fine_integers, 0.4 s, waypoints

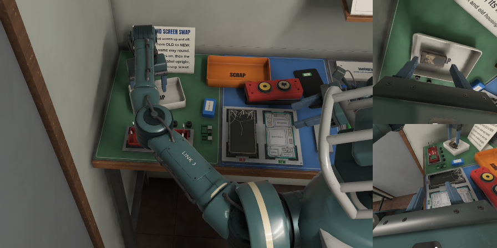R 365 4 148, 20 84 -51, 97 -23 -1, 52. L 618 372 49, 0 0 -100, 7 -100 0, 80. Base. Camera -308 417 1010, 62 -11 -77, -17 -98 0
36466,417,14784,-18016,-14183,-10240,5242,61844,37216,4916,31376,1103,32,7996,0,0,0

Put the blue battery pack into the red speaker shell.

36461,406,14789,-18016,-14182,-10242,5242,59386,30707,6351,30371,8036,61,7996,-5,-3,0
